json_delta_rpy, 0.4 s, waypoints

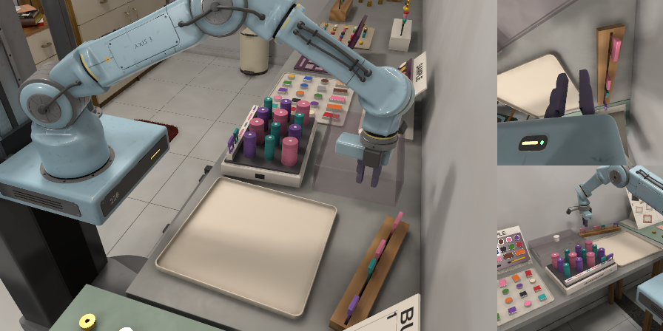R 723 100 119, 6 -2 -100, 98 -18 6, 19. Camera 692 -574 633, -26 75 -61, 94 33 0

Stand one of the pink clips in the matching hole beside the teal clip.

{"arm": {"position": {"x": 60.2, "y": -19.9, "z": -21.2}, "rotation": {"roll": -0.2, "pitch": -0.9, "yaw": -2.4}}}
